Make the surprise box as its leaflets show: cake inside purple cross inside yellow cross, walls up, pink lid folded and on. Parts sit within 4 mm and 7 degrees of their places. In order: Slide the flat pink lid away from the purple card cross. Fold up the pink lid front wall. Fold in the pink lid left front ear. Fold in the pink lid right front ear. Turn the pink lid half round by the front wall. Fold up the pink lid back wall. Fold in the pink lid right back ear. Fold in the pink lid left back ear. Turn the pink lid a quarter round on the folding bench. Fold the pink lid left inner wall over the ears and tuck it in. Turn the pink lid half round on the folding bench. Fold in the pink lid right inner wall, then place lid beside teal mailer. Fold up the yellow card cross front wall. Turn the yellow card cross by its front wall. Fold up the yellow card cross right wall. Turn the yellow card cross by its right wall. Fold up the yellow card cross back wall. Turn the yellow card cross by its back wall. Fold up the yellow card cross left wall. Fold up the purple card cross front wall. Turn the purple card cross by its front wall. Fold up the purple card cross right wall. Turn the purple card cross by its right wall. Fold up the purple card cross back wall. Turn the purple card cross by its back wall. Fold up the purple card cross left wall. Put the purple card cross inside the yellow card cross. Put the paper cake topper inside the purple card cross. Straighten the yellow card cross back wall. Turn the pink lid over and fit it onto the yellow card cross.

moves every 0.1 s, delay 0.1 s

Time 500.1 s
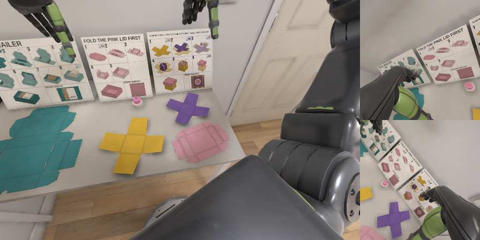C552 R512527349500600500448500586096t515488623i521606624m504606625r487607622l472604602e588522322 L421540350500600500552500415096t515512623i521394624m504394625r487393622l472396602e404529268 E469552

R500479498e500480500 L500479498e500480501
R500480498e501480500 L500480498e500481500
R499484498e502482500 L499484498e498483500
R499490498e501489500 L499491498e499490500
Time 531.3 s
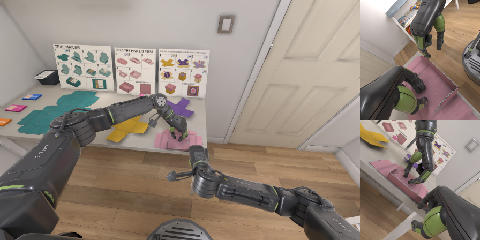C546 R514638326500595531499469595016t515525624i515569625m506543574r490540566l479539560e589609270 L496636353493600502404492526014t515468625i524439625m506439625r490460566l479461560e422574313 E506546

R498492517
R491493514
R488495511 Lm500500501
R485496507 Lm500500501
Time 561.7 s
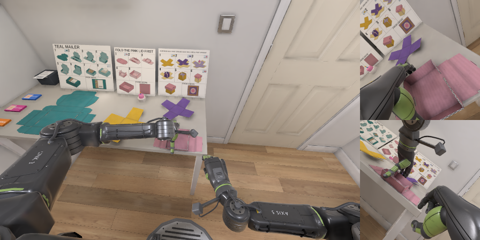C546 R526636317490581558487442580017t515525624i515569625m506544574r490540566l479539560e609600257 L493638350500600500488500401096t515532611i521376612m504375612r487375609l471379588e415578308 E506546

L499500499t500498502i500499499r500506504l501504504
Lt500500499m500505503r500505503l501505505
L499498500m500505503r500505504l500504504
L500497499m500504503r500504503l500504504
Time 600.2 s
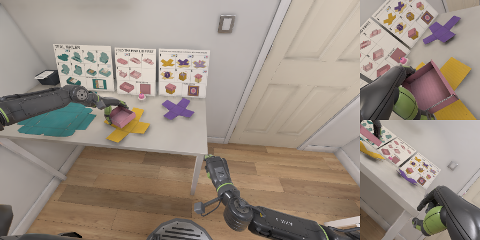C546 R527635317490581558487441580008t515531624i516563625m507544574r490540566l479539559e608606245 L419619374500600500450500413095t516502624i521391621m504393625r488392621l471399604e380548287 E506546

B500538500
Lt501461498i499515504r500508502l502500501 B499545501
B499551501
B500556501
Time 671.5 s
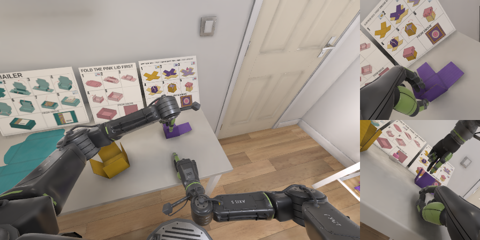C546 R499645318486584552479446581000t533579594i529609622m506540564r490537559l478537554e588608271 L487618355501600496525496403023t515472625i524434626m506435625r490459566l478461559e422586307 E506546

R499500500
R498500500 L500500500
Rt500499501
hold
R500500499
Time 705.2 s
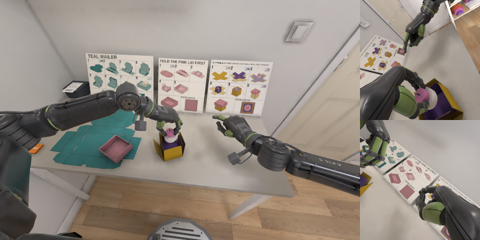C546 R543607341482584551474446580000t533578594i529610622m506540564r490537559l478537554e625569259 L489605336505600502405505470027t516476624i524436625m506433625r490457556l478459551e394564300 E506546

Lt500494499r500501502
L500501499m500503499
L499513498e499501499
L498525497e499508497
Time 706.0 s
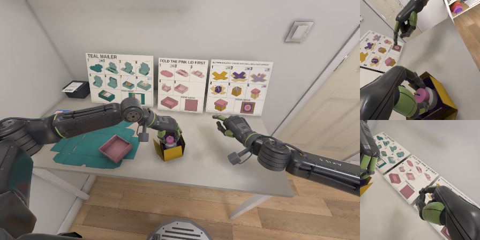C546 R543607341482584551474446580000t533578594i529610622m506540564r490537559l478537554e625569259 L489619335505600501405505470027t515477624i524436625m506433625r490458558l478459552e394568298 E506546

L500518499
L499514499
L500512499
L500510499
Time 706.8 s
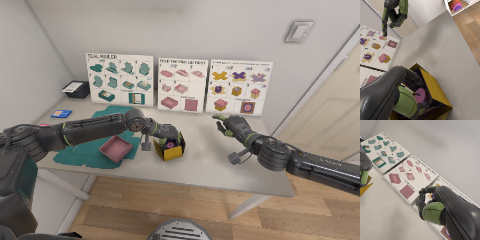C546 R543607341482584551474446580000t533578594i529610622m506540564r490537559l478537554e625569259 L489629335505600502405505470027t515477624i524436625m506433625r490458558l478459553e395573298 E506546

Lt500503500i500497500m500497500l499500500
Lt500505500i500495500m500495500
Lt500507500i500489500m500492500r500500502l500500502
Lt500503500m500494500l501502505
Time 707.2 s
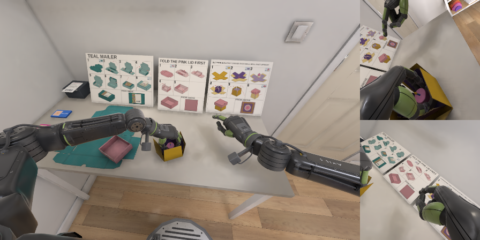C546 R543607341482584551474446580000t533578594i529610622m506540564r490537559l478537554e625569259 L489629335505600502405505470035t515481625i524432625m506429625r490458558l477459553e395573297 E506546

Lr500503504l501501503
Lt500499500r500502504l500500503
Ll501500502
L500497499r500500502
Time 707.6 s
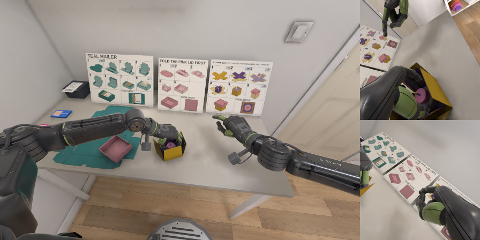C546 R543607341482584551474446580000t533578594i529610622m506540564r490537559l478537554e625569259 L489629335505600502405505470044t515483625i524424625m506424625r490460563l478460557e395573297 E506546

L500483499r500500502
L500466500r500500502l500500501
L500453499500500501500
L500450499l500501501
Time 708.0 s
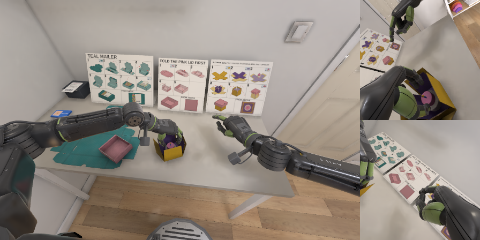C546 R543607341482584551474446580000t533578594i529610622m506540564r490537559l478537554e625569259 L489619335505600502405505470043t515483625i524424625m506424625r490460565l479460558e394571298 E506546

L500468499
L500488499
hold
hold
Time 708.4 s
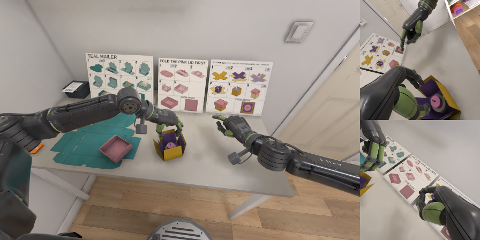C546 R543607341482584551474446580000t533578594i529610622m506540564r490537559l478537554e625569259 L489608335504600502405504470043t515483625i524424625m506424625r490460566l478461559e394565299 E506546

hold
Lt500506501i500492500m500497500r500500502
Lt498523500i499474497m500483499r499498516l501501507
Lt499539493i498462491m499464493r497475542l499494528
Lt500542485i497459484m498456487r496435544l495461545
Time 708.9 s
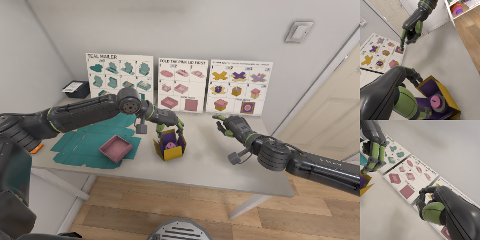C546 R543607341482584551474446580000t533578594i529610622m506540564r490537559l478537554e625569259 L489608335504600501405504470071t514496626i524407624m506414625r490460576l479462564e394565299 E506546

Lt499531483m498463484r498413520l490421523
Lt500517487i499484490l490424499
Lt501507493i500493495l497455482
Lt501503497r501491495l501488489
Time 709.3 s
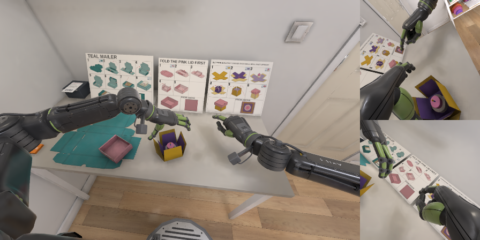C546 R543607341482584551474446580000t533578594i529610622m506540564r490537559l478537554e625569259 L489608335504600501405504470096t514535608i521372609m504371609r487374607l469385594e394565299 E506546

L499503498l501493492
L499521494499499502500e500504499
L499539490499499504500l500497496
L499539492499499503500l500499499
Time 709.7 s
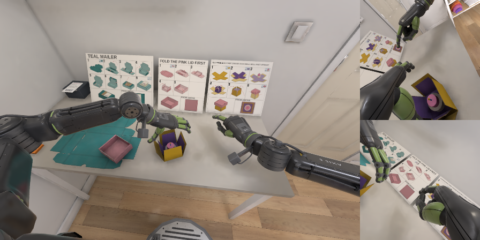C546 R543607341482584551474445580000t533578594i529610622m506540564r490537559l478537554e625570259 L489615334502600500405502469096t515536607i521370607m504370608r488370605l469375584e394566299 E506546

L499528496i500501500r500502502l501501502
L499513499t500497502i500502501m500501500
L500502500t500499500i500505504m500505504r500504504l501503504
L501499500t500498502i500500501m500501501r500504504l501503504
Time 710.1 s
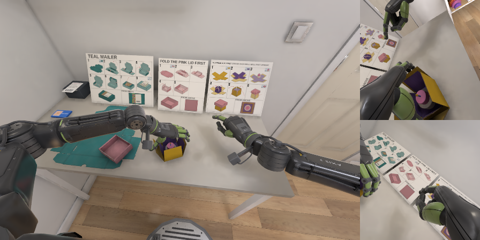C546 R543607341482584551474445580000t533578594i529610622m506540564r490537559l478537554e625570259 L489625333500600500405500469096t515537606i521372608m504370608r488371607l470376585e395571299 E506546

L501498500t500495504i500501501
L500497500r500502501
L500496499t500494504i500502501m500501500r500502501l501502502
Lm500502501
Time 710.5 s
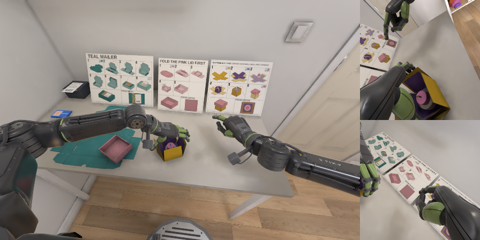C546 R543607341482584551474446580000t533578594i529610622m506540564r490537559l478537554e625570259 L489624333500600500405500469096t515534608i521373609m504371609r488375610l471379589e395571299 E506546

L500497499t500496502
L500497500t500498502i500501501r500501501
L500497500
L500497499t500499501
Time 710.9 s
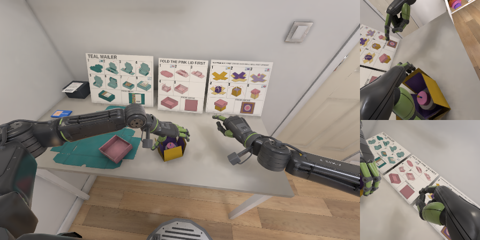C546 R543607341482584551474446580000t533578594i529610622m506540564r490537559l478537554e625569259 L489623333500600500405500469096t515530611i521375610m504373610r488377611l471381590e395570299 E506546

L500496499t500498501i500502501m500501501r500501501l500501501
Lt500497502i500502501m500502501
L500497499t500498503i500509507m500509508r500511507l501509508
L500497499t500493506i500509508m500510509r500512508l501510508
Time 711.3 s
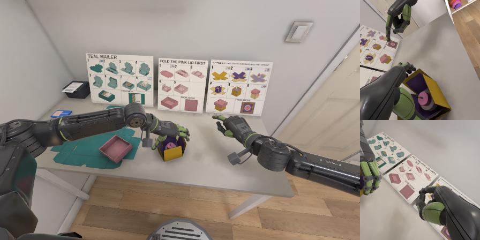C546 R543607341482584551474446580000t533578594i529610622m506540564r490537559l478537554e625569259 L489622333500600500405500469096t515528613i521377612m504375611r488378612l471382591e395570299 E506546

L500497499t500493505i500509508m500510509r500512508l500511508
L500497499t500493504i500511507m500512507r500505503l500504503
L500497499t500495503i500507504m500510506r500506502l500505504
Lt500494503i500508504m500506503
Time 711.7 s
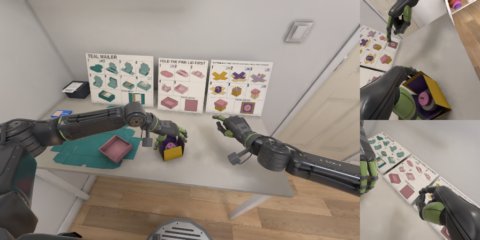C546 R543607341482584551474446580000t533578594i529610622m506540564r490537559l478537554e625569259 L489621333500600500405500469096t515520619i521389622m504389623r488391621l472393600e395570299 E506546

L500498499t500493503i500505502m499505501
hold
Lt500497502
Li500498500
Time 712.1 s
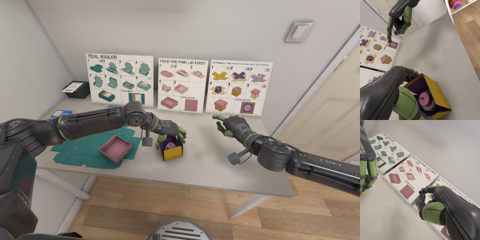C546 R543607341482584551474446580000t533578594i529610622m506540564r490537559l478537554e625569259 L489621333500600500405500469096t515513622i521395624m504395625r488394621l472397603e395570299 E506546

Lt500496501i500502501m500502501
Lt500498500i500501500m500500501
Lt500494502i500502501m500503501r499503500l500501501
Lt500489503i500503501m500504500
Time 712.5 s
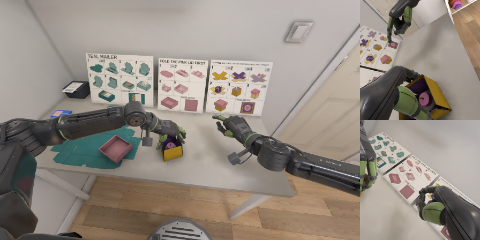C546 R543607341482584551474446580000t533578594i529610622m506540564r490537559l478537554e625569259 L489621333500600500405500469096t515511623i521398625m504396626r488394621l472397603e395570299 E506546

Lt500485504i500505502m500507500r500505500l500503502
L500499500t500501499i500502500m500502499r500503500
L500498500t500502499m500499500
Lt500497500i500501500m500501500
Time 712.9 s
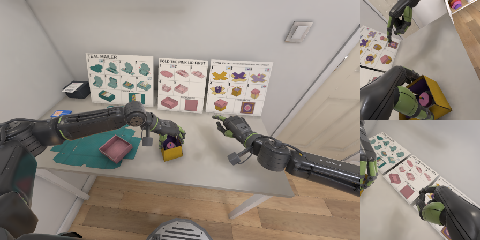C546 R543607341482584551474446580000t533578594i529610622m506540564r490537559l478537554e625569259 L489621333500600500405500469085t515501626i521401626m504401625r487399621l472400605e395570299 E506546

Lt500502499i500501500m500501500r500503500l500502501
L500499499t500499500m500502500
Lt500504499i500501500
Lt500497500m500502500
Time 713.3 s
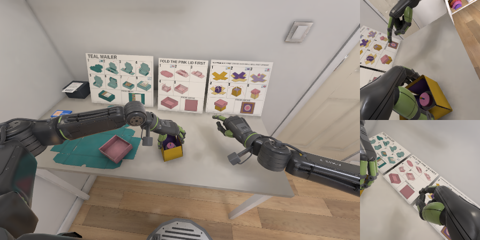C546 R543607341482584551474446580000t533578594i529610622m506540564r490537559l478537554e625569259 L489621333500600500405500469085t515502625i521402626m504402625r487402621l472402606e395569299 E506546

Lt500502499m500501500
Lt500497500i500501500m500501500
Lt500509499i500494499m500493500r500494500l500495498
hold
Lt500508499r500494500
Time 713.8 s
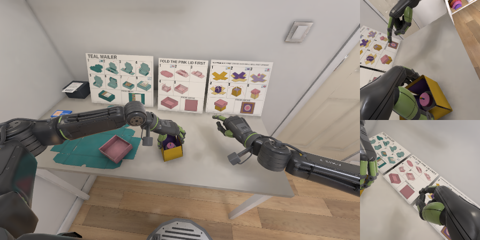C546 R543607341482584551474446580000t533578594i529610622m506540564r490537559l478537554e625569259 L489621333500600500405500469086t515503625i521401626m504402625r487401621l472401605e396569299 E506546

hold
L500497499
L500487499
L500478499500498500500t500504499i500495498m500494498r500494498l499492495
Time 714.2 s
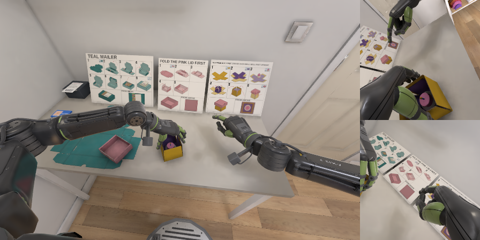C546 R543607341482584551474446580000t533578594i529610622m506540564r490537559l478537554e625569259 L489620333500600500405500469096t515510624i521396625m504396625r487395621l472399604e396569299 E506546

L500483501500486500500t500512494i500486492m500487493r500490495l500486490
L500493502500473501500t500514492m500487493r500490495l500488491
L500497503500466501500t501510494i500490494m500491495r500491495
L501497503501465500500
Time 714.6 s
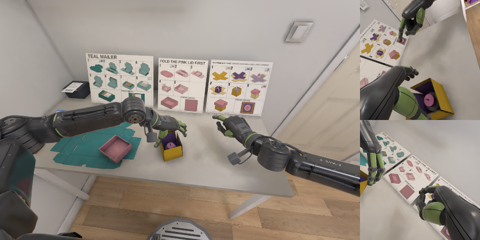C546 R543607341482584551474446580000t533578594i529610622m506540564r490537559l478537554e625569259 L490614334500600500413499450096t515521619i521386619m504385620r487386617l473389597e396567300 E506546

L502497503501465499500t499501498l499497497e514505509
L502498503500465500500t499501499
L501498504500465500500
L501498504500465500500
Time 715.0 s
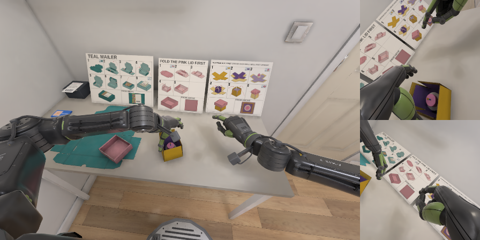C546 R543607341482584551474446580000t533578594i529610622m506540564r490537559l478537554e625570259 L490614335500600500450500413096t515525616i521382617m504382618r487381615l473388597e401570304 E506546

L501497503500465500500
L501498503500465500500e533505515
L501498503500466500500
L501498502500468501500e531494514
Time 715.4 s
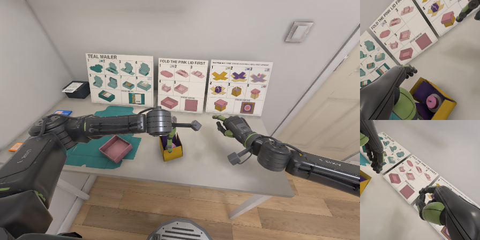C546 R543607341482584551474446580000t533578594i529610622m506540564r490537559l478537554e625569259 L491613337500600500501500400096t515525616i521382617m504382618r487381615l473388597e414573309 E506546

L500499501500480501500
L499499500500493500500
hold
hold
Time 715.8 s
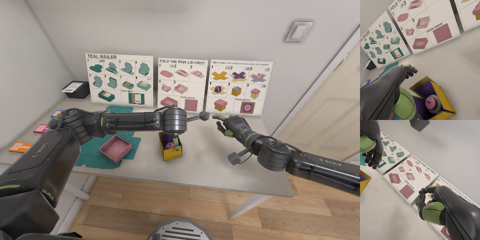C546 R543607341482584551474446580000t533578594i529610622m506540564r490537559l478537554e624569258 L491613338500600500531500405096t515525616i521382617m504382618r487381615l473388597e422572313 E506546

Ll499497497
hold
L500503500t500497501i500502501r500502501l499499499e500496501
L500509501t500495502i500504502m500501500e500492502
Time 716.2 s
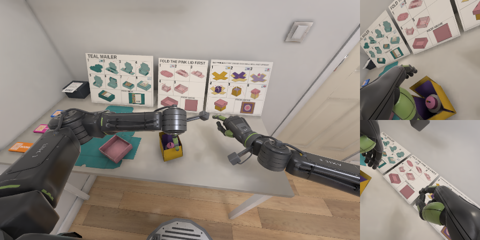C546 R543607341482584551474446580000t533578594i529610622m506540564r490537559l478537554e625569259 L491613338500600500531500405096t515525616i521382617m504382618r487381615l472388597e422572313 E506546

L499516501t500498501i500503502m500502502e500498500
L499521500t500498501i500502501m500501501r500501501e499506498
L499518499t500495502i500503501m500502500r500503502l499499500e500507498
L499507498t500498501i500501500m500501500r500503502
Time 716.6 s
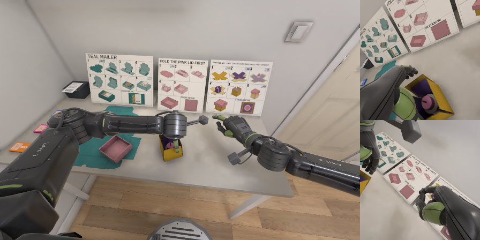C546 R543607341482584551474445580000t533578594i529610622m506540564r490537559l478537554e624569258 L491620339500600500531500405096t515522618i521385619m504383619r487383616l472390598e422572313 E506546

Lt500498501i500502501m500502501r500505503l500502501
L500497498t501502500i500502502m500503503
L500497498t501498502m500504503r500505503l500504503
L500497498t500496502i500504502m500504503
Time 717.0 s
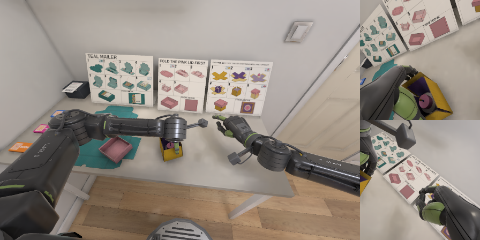C546 R543607341482584551474446580000t533578594i529610622m506540564r490537559l478537554e625569259 L491621338500600500531500405096t515519619i521387620m504385620r487388619l472391599e422572313 E506546

Lt500494503i500505503m500505503r500505502l500504503
L500498498t500495503i500505503m500505503
Li500505502m500506502r500505501l500504502
L500498498t500495502i500506502m500506501
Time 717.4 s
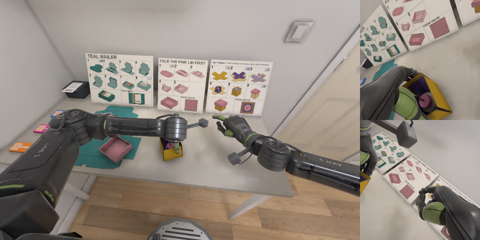C546 R543607341482584551474446580000t533578594i529610622m506540564r490537559l478537554e625569258 L491621338500600500531500405096t515514622i521392623m504391624r488393621l472395602e422572313 E506546

Lm500505500r500505500l500502501
L499499498t500496501i500503501m500505500l500499500
L499499498i500506501m500506501r500505500l500504502
L499499498t500496501i500502501m500501501
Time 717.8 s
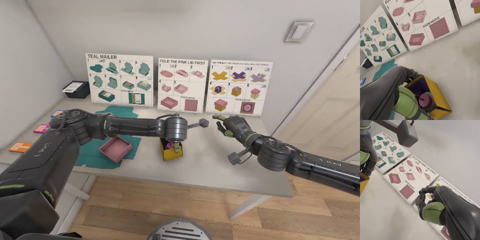C546 R543607341482584551474446580000t533578594i529610622m506540564r490537559l478537554e625569258 L492620338500600500531500405096t515509624i521398625m504398625r488399621l472398603e422572313 E506546

L500499498t500492502i500504501m500501501
Lt500496500i500502499m500502499l500496498
Li500502499m500502499
Lt500504499i500497499m500499499r500497500
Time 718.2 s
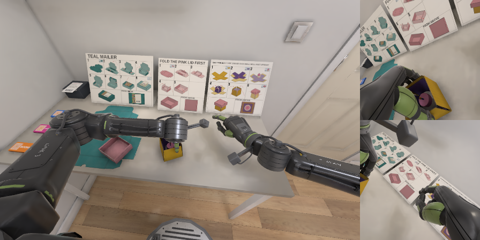C546 R543607341482584551474446580000t533578594i529610622m506540564r490537559l478537554e625569259 L492620337500600500531500405086t515503625i521403626m504401626r488402622l472401605e422572313 E506546

Lt500507499i500494500m500495500r500495500
Lt500506499i500497500m500494500r500494500
Li500497499
hold
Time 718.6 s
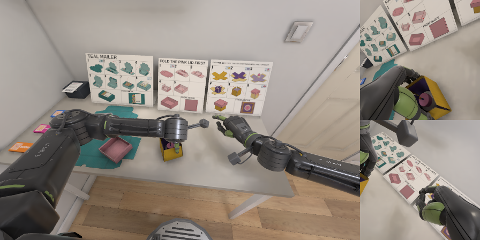C546 R543607341482584551474446580000t533578594i529610622m506540564r490537559l478537554e625569259 L492620337500600500531500405096t515509624i521398625m504398625r488397622l472397603e422572313 E506546

hold
Li500499500
hold
hold
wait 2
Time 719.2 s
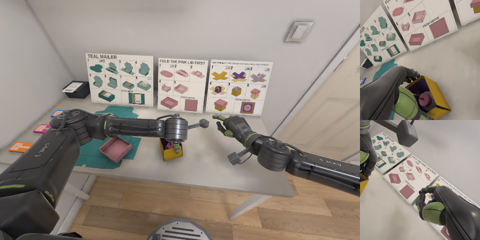C546 R543607341482584551474446580000t533578594i529610622m506540564r490537559l478537554e625569259 L492620337500600500531500405096t515510624i521396625m504396625r488395622l472397603e422572313 E506546

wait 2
L499493499
L499481499e500488503
L499476499e500480505
L499480499e500482504
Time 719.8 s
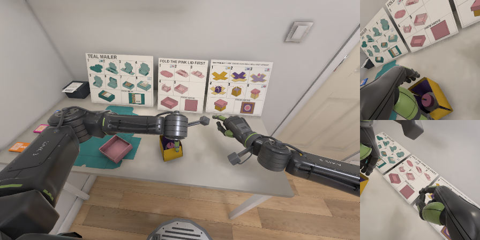C546 R543607341482584551474445580000t533578594i529610622m506540564r490537559l478537554e625570258 L492616337500600500531500405096t515510624i521396625m504396625r488395622l472397603e422570313 E506546

L484488500500505500500t500507497i500491495m500491496r500491496l500492495e482484497
L458494501500515500500t499514493i500488493m500487494r500490495l500489492
L438498501500521500500t500512494r500490495
L431498500500523500500r500494497
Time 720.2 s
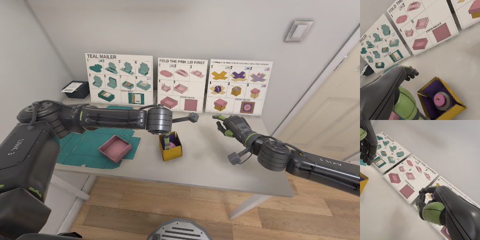C546 R543607341482584551474446580000t533578594i529610622m506540564r490537559l478537554e624569258 L480611337500600500517500401096t515519619i521387620m504386621r488387618l472390598e411563311 E506546

L433499500500523500500e427487438
L434499500500523500500e438485431
L435498501500523500500e450484429
L435498501500523500500
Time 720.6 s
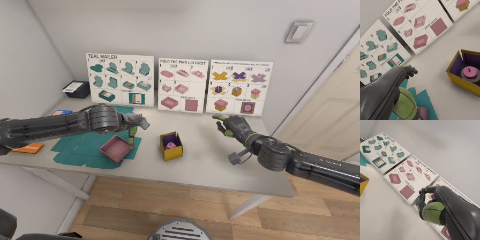C546 R544607341482584551474445580000t533578594i529610622m506540564r490537559l478537554e625569259 L452611338500600500482500402096t515523617i521384618m504383619r488383616l472389598e380558285 E506546

L437498502500522500500
L441499502500521500500
L450504501500518500500
L471524500501511500500l499497497
